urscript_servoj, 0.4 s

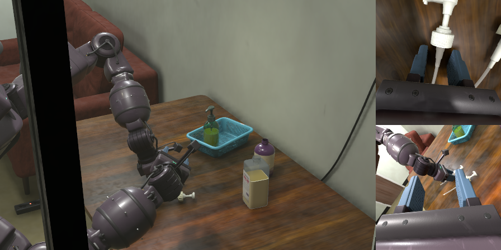R joints 102 26 -35 75 -64 57 -26, 771 168 260, -22 97 -14, 86 12 -50, 52. L joints -34 121 41 119 60 -47 -89, 636 407 18, 32 14 -94, 39 -92 0, 35. Torso joints 59. Camera 1289 -1254 1115, -28 85 -44, 95 31 -1
servoj([1.7861, 0.4554, -0.6113, 1.3113, -1.1232, 1.0020, -0.4556]) # right
rq_move(113) # right
servoj([-0.5852, 2.1132, 0.7228, 2.0713, 1.0424, -0.8150, -1.5547]) # left
rq_move(161) # left
set_torso([0.059])

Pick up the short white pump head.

servoj([-0.5861, 2.1139, 0.7223, 2.0708, 1.0409, -0.8135, -1.5532]) # left
rq_move(255) # left
